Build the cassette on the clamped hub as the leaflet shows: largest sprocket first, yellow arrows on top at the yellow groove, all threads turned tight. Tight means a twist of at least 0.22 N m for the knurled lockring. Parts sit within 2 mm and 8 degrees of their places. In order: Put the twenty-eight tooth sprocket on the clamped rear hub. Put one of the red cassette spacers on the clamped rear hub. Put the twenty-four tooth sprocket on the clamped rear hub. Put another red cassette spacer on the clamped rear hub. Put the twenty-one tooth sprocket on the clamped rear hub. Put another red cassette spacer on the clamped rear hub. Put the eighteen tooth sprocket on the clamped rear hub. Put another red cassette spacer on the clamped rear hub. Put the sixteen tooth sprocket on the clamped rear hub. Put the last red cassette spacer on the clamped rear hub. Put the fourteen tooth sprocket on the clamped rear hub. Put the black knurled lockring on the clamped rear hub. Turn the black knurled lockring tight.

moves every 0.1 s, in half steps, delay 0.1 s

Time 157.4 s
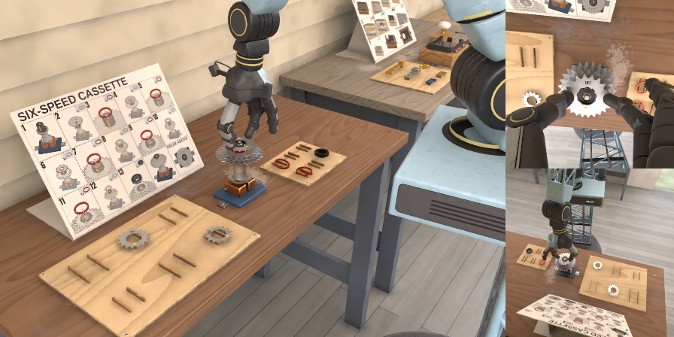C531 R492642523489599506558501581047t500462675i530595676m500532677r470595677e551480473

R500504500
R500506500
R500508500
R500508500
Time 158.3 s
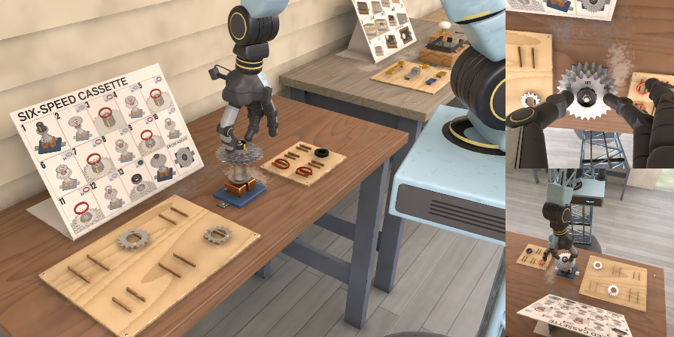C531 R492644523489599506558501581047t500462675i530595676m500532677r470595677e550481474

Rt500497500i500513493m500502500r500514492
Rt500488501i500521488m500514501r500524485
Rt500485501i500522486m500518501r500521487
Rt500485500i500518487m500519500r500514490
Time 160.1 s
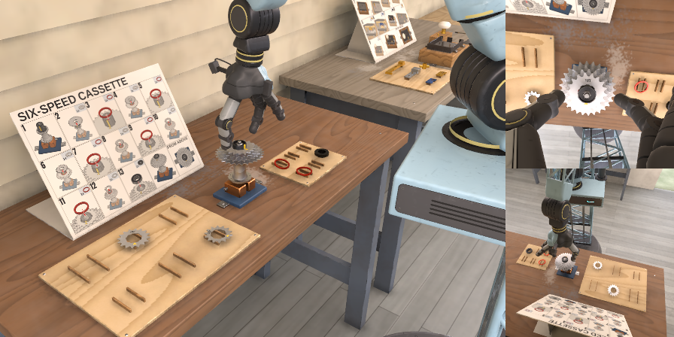C531 R492640523489599506558501581081t500447676i530624657m500551678r470624657e553479472

hold
hold
Rt500498501m500502501
Rt500488503m500511502
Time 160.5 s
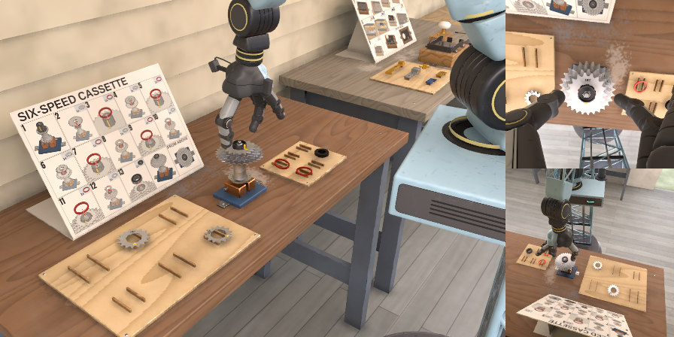C531 R492640523489599506558501581081t500447676i530624657m500551678r470624657e553479472

Rt500474503m500525502
Rt500468501m500533500
Rt500474498m500527498
Rm500515497
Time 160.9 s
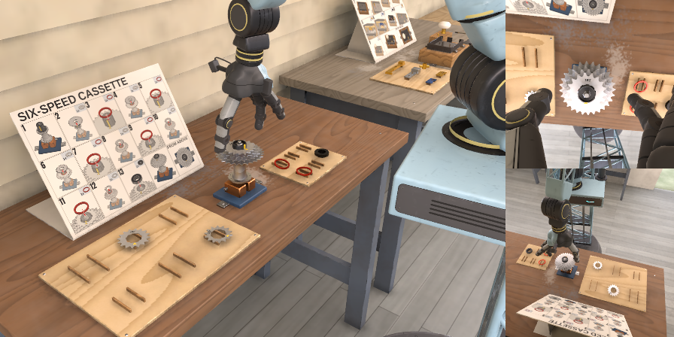C531 R492640523489599506558501581138t500420679i530624657m500581680r470624657e553479472

Rt500490496
Rt500494498
Rm500501500
R502496501t500502500m500496500
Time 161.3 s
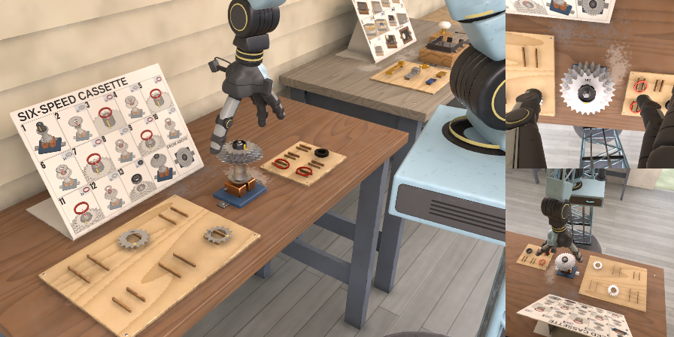C531 R492640523489599506558501581153t500408676i530624657m500590678r470624657e553479472

R507488503500502500500t500507500m500493500
R516484507500504500500t500510500m500490500
R525486512498506499500t500511500m500490500
R531492514499506497500t500509500m500490500
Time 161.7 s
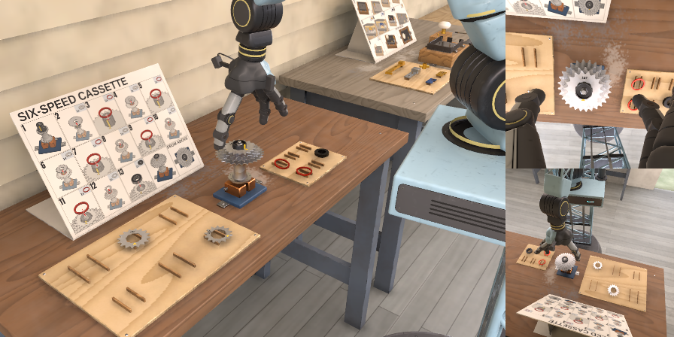C531 R494637524489599506560501580142t500416676i530624657m500581678r470624657e556478472

R534496518499506497500t500508499m500490499
R536496518499506497500t500507499m500490499
R536496518499508497500t500506499m500489500
R536500518499508497500t500507499m500489500
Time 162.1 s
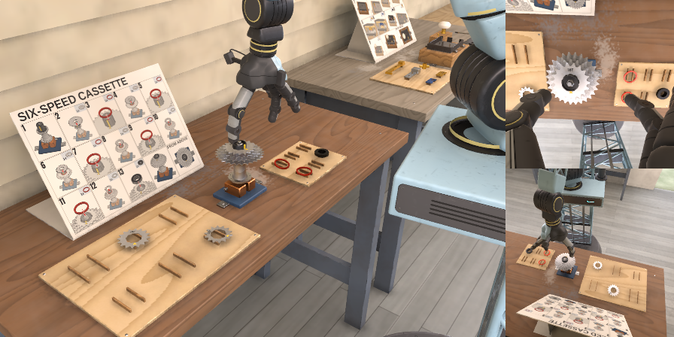C531 R501636528491599506563501577119t500426676i530624657m500567678r470624657e559476473

R536502517499506497500t500508500m500489500
R536502518499506497500t500508500m500489500
R534504518498506499500t500509500m500489500
R533508515498506499500t500509500m500489497
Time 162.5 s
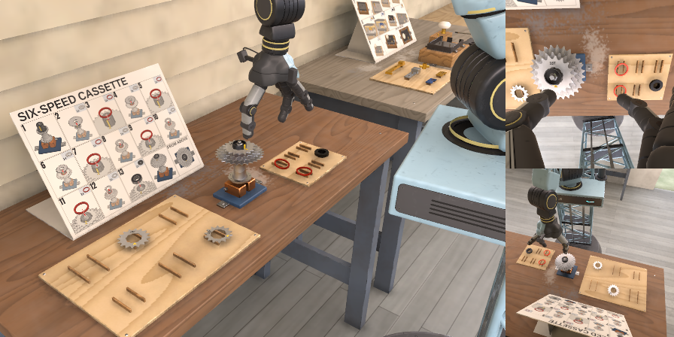C531 R509636532493600505567501574097t500434676i530624657m500554678r470624657e561475475

R534512518499506497500t500509500m500488492
R532514517499508497500t500509500m500489487
R530518516499508497500t500509500m500494491
R529522513499506497500t500509499m500496492
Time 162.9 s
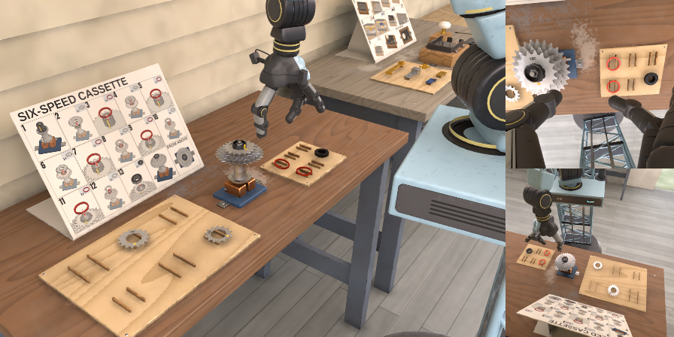C531 R516640535494600505571501570070t500445676i530624657m500538666r470624657e561476479

R527526512499506497500t500510494m500497494
R524528511498506499500t500511489
R521530512498506499500t500511486
R521530512498506499500t500510491m500497498
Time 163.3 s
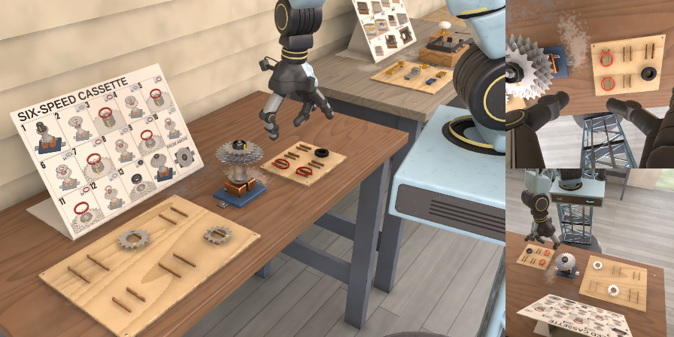C531 R521645537495600504574501567055t500457669i530624657m500535660r470624657e558477482

R518532508499508497500t500509500i500495504m500488496r500495504
R516534507499508497500t500498501i500501499m500501500r500501500
R515536507500506500500t500499495m500504501
R514536508500506500500t500498496i500503498
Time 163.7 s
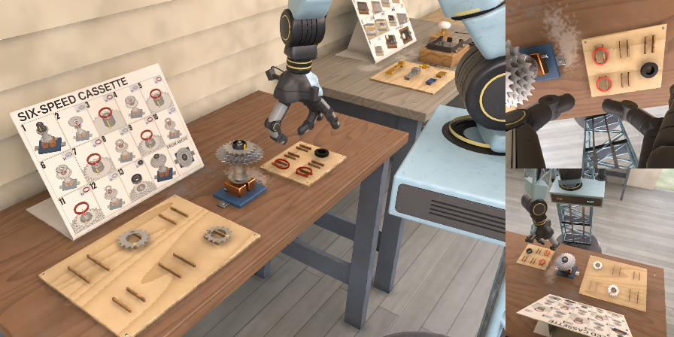C531 R525653540497600503578501563045t500464662i530624658m500532659r470624658e552481489

R514534508498506499500t500499497
R514534508498506499500t500499499
R515536507498508499500
R515536507499508497500i500501499
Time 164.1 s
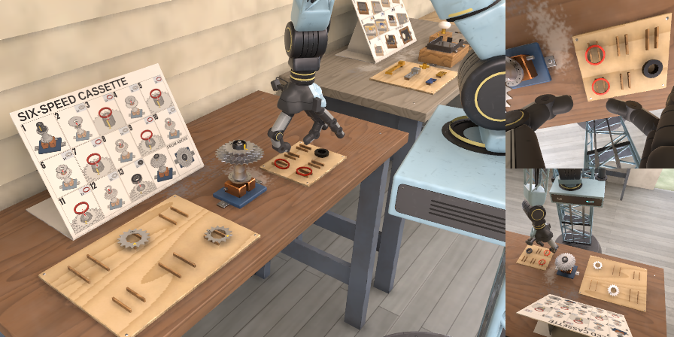C531 R528659541498600502580501560048t500463658i530624658m500534660r470624657e549484494

R513534506499506497500
R512534508498506499500
R516534509498506499500
R514534508498506499500
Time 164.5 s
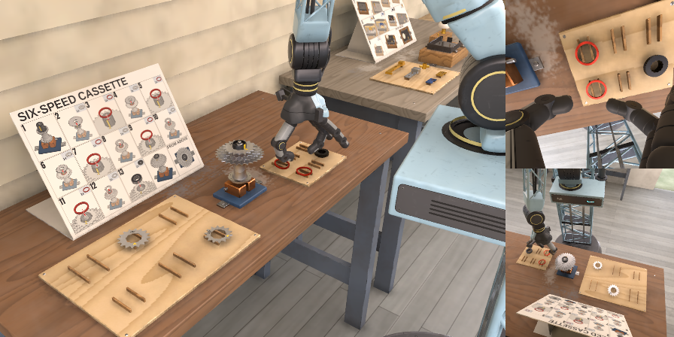C531 R531667542499600501583500556048t500463658i530623658m500535660r470624657e545488501

R511530505498506499500
R509524504500506500500
R507518503500506500500
R504510502
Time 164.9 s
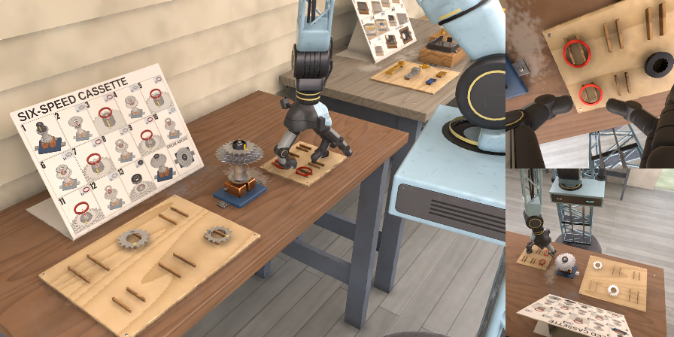C531 R533673544500600500586500552048t500463658i530623658m500535660r470624657e543493510

R502504501
hold
hold
hold
R500508500
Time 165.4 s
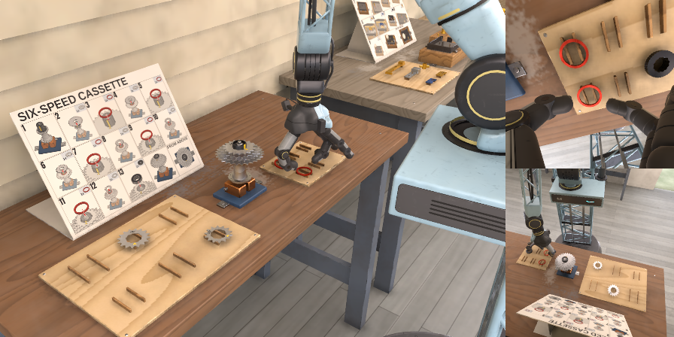C531 R533674544500600500586500551048t500463658i530623658m500535660r470624657e543493511

R499518502
R499522502
R500518500
R500510500
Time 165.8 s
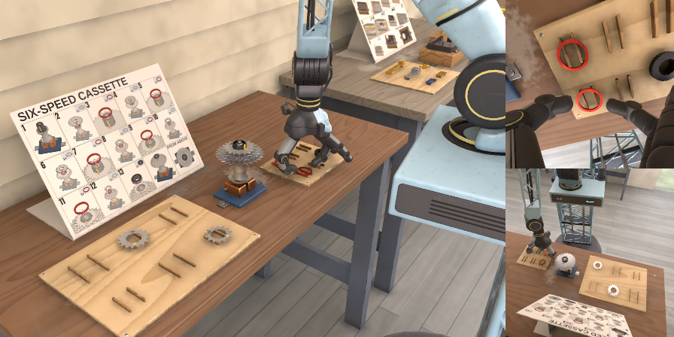C531 R533677544500600500586500551048t500463658i530623658m500535660r470624657e542495514

hold
hold
R501500498t500501500m500498501
Rt500505500m500495501
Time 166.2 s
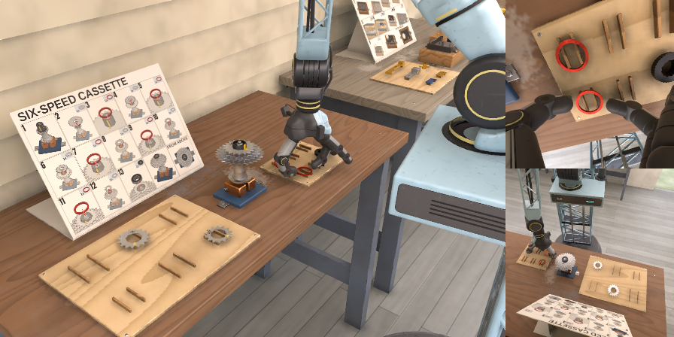C531 R533678544500600500586500551048t500463658i530623658m500535660r470624657e542496516

Rm500495500
Rm500495500
Rt500504500m500495500
Rt500505500m500495500
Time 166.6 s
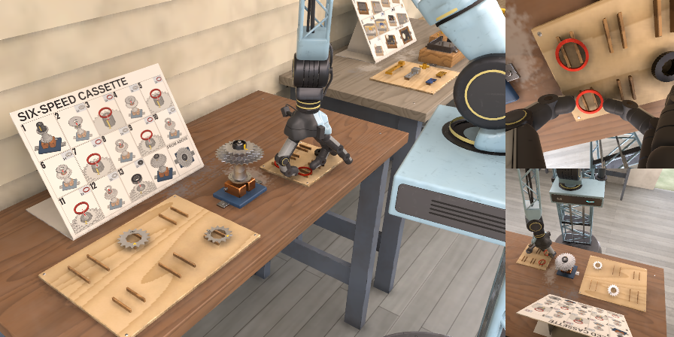C531 R533678544500600500586500551038t500468658i530623658m500529660r470624657e542496516

Rt500505500m500495500
Rt500501499i500500499m500497499r500499501
Ri500498502m500497498r500495505
R500500500i500497502r500493506
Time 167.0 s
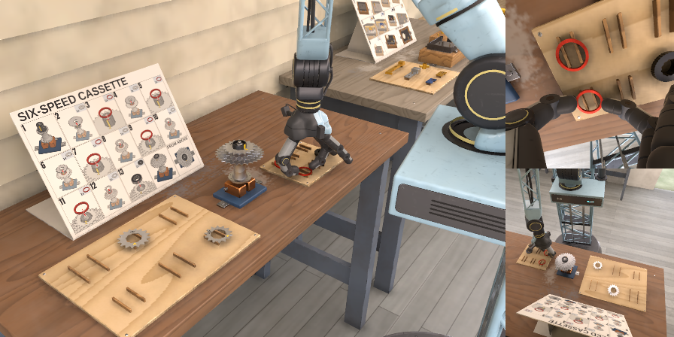C531 R533678544500600500586500551035t500469659i530621660m500527661r470624657e542496516

R500498500i500499501
R500496500i500499500
R500494500t500502499i500501499r500496503
R500492500
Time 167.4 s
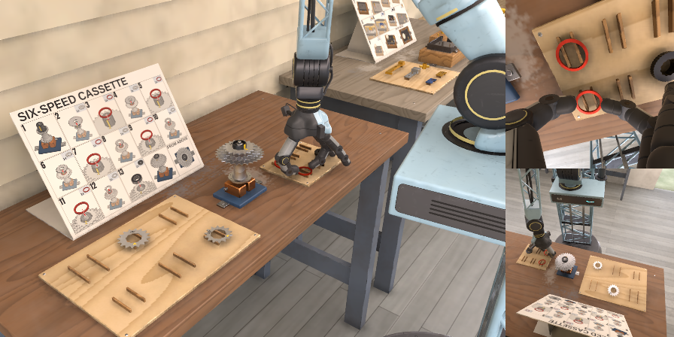C531 R533677544500600500586500551035t500469658i530618663m500527660r470617663e542495515

R500490500i500496503r500496503
R502488501
R502484501
R500488500
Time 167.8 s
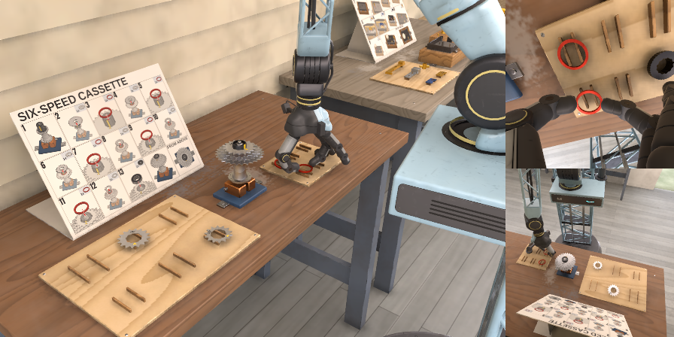C531 R534675544500600500586500551035t500469658i530615665m500527660r470614666e542494513

hold
hold
hold
R496480498
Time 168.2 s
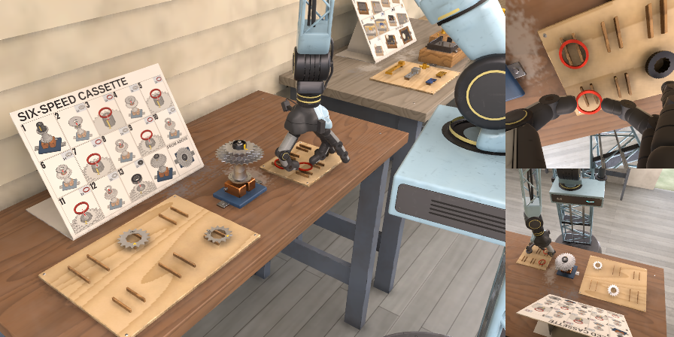C531 R533674544500600500586500551035t500469658i530614666m500527660r470613666e543493511

R491456496
R488432492500496500500
R486416492498490499500e535454419
R482402492496484498500e554448421
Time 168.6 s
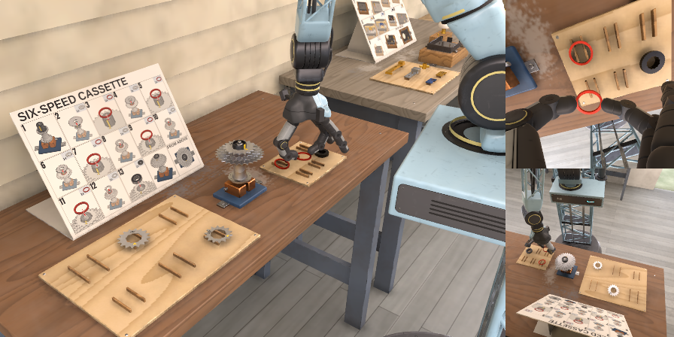C531 R532664543499600500585500553035t500469658i530614666m500527660r470613666e545489502

R475396488497482497500e561450425
R458404481497480497500e552460429
R436420471497478497500
R416448464497478497500
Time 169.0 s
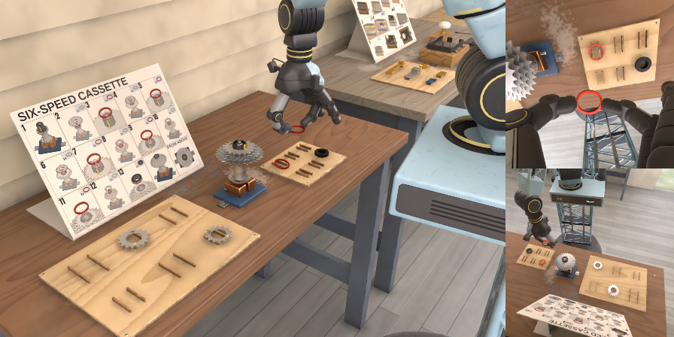C531 R525643540501600498577501563035t500469658i530614666m500527660r470613666e556478487

R401476457497480497500
R395498454496480498500
R398510453496480498500
R411516459497482501500
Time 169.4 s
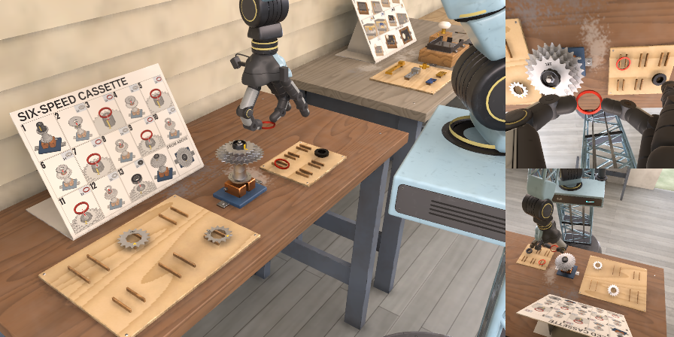C531 R505639531503600497567500574035t500469658i530614666m500527660r470613666e553479479

R429520468497488501500
R451520478499494502500
R469518486
R484510493
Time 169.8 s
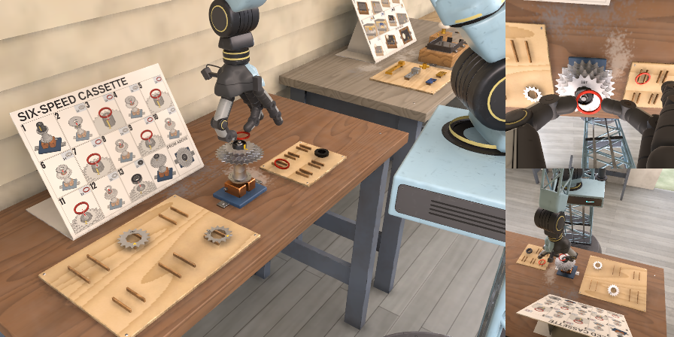C531 R491643524504600496561501579035t500469658i530614666m500527660r470613666e543485476

hold
hold
R502500501
hold
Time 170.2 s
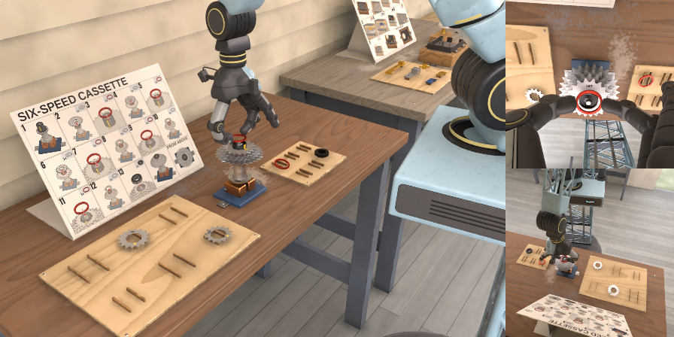C531 R490644524503600496561501579035t500469658i530614666m500527660r470613666e543486476

R501504498
R502506496503500499500
R503506497
R503506497
R505506498
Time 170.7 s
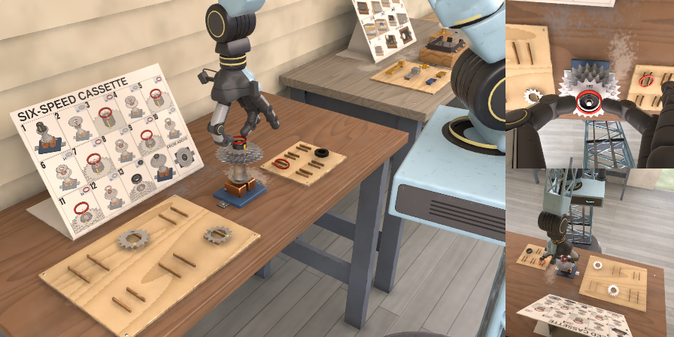C531 R490645523504600497561500579035t500469658i530614666m500527660r470613666e542486475

hold
R501502498
R503502499
hold
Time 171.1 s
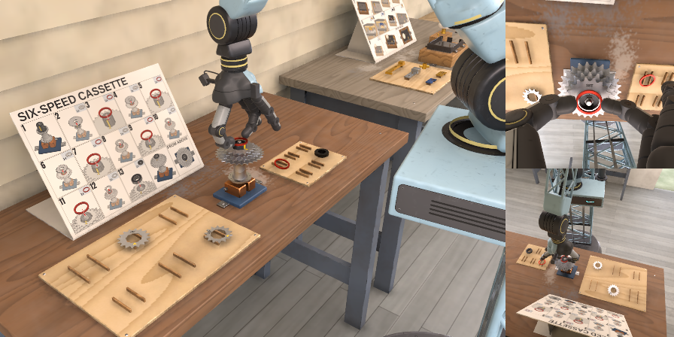C531 R491646523504600497561500579035t500469658i530614666m500527660r470613666e542486475

R503502499502500501500
R501502498503500503500
R501502498505500504500
R500502500505500504500
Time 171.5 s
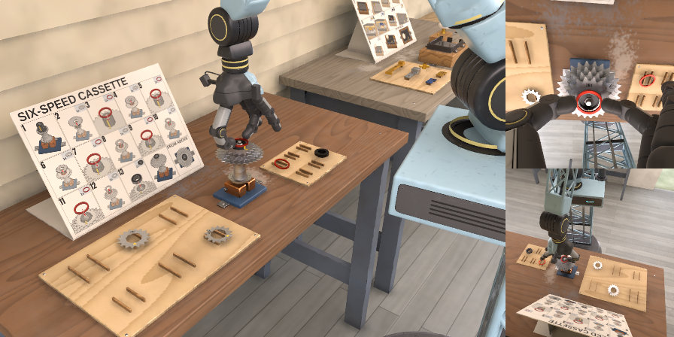C531 R491646523503600498561500579035t500469658i530614666m500527660r470613666e542486475

R500502500503500503500
R500502500501500503500
hold
hold
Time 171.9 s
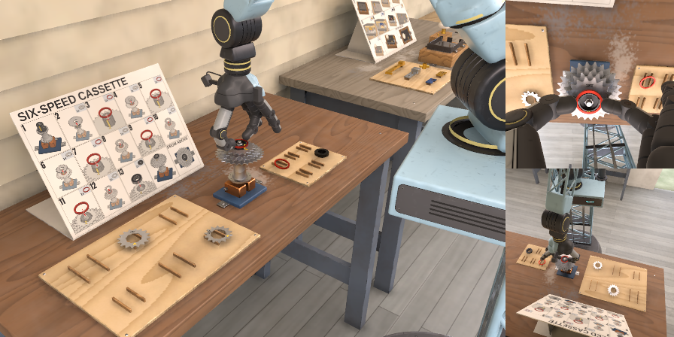C531 R491647523500600500561500579035t500469658i530614666m500527660r470613666e543485475

hold
R500502500
R500506500
R500508500
R500506500
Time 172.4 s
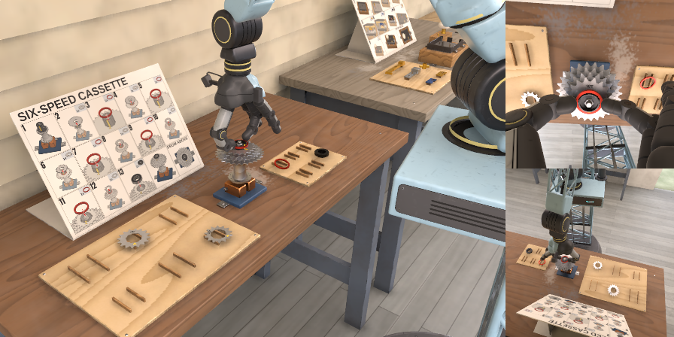C531 R491647523500600500561500579035t500469658i530614666m500527660r470613666e543485475

R502504501
R502504501i500499501
hold
hold
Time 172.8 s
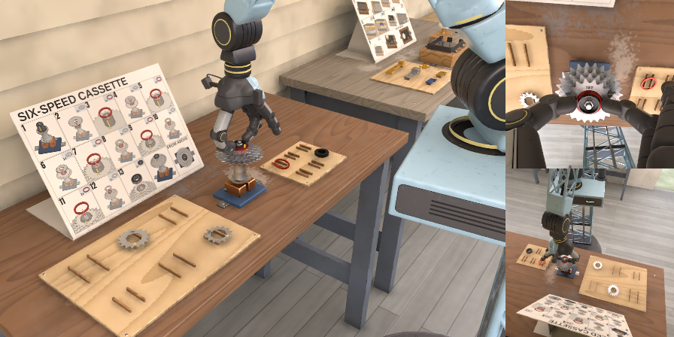C531 R491648523500600500561500579034t500469658i530614666m500527659r470613666e542486475

Ri500501499m500498500
hold
Ri500501499
R500500500t500501500m500499500
Rt500499500i500499501m500501500
hold
Rt500498500m500502500
Rt500497500i500502499m500503500r500503498
Rt500495500i500507495m500507500r500507495
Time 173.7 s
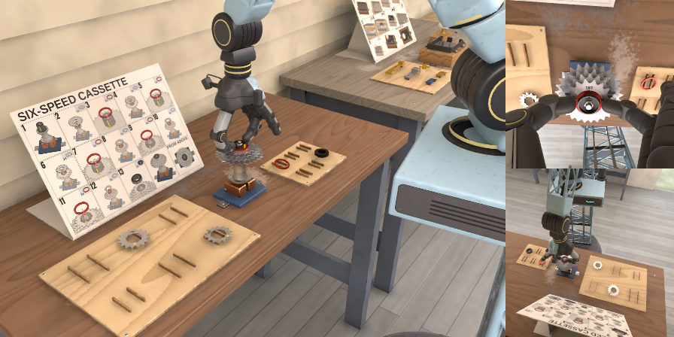C531 R491649523500600500561500579037t500468658i530614666m500528659r470613666e542486475

Ri500508493r500508493
Ri500506494r500506494
Ri500505496r500504496
Ri500503497r500505496
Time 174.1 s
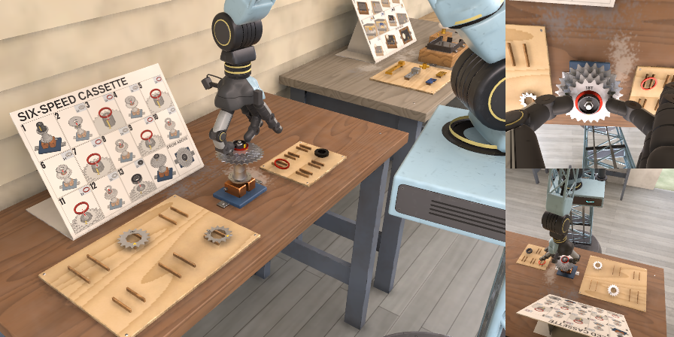C531 R491648523500600500561500579047t500464658i530618663m500534660r470618662e542486475

Ri500503497
Ri500505496r500505496
R500498500i500507494r500504496
R500494500r500502498
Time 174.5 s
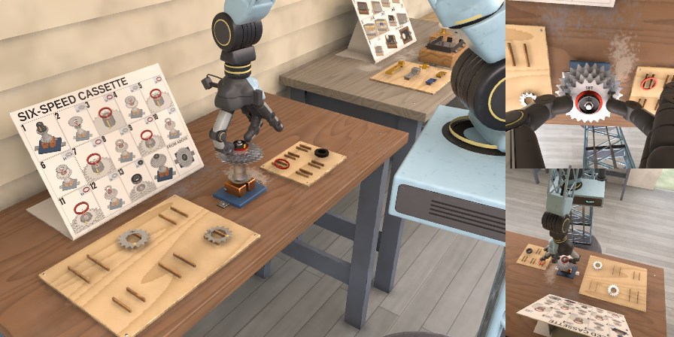C531 R491648523500600500561500579048t500464658i530619662m500534660r470623659e542486475

R500480500i500505496
R500466500
R500458500
R500460500
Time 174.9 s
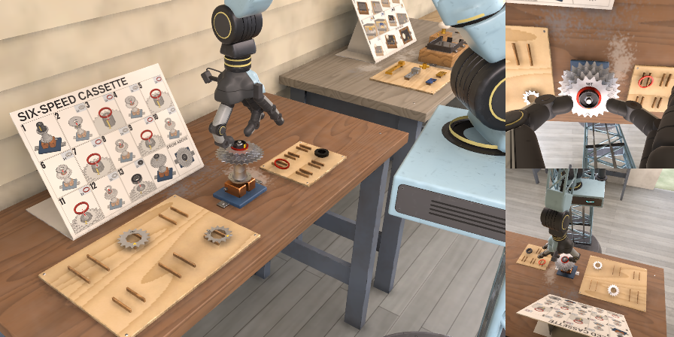C531 R491643523500600500561500579048t500464658i530624658m500534660r470624657e545484474

R500474500
hold
hold
hold
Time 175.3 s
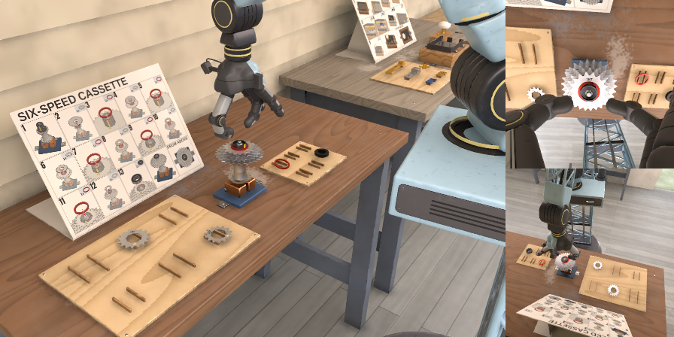C531 R491639523500600500561500579048t500464658i530625657m500534660r470624657e549482473

hold
R502500501t500499501m500501501
Rt500493507m500507507
Rt500478517m500524517
Rt500461519m500542518
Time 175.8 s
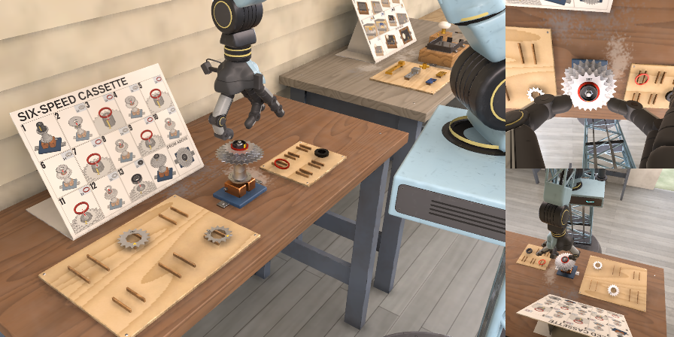C531 R491639523500600500561500579065t500456666i530625657m500544669r470624657e549482473

Rt500454511m500545510
Rt500469504
Rt500484499m500514499
Rt500492498m500504499
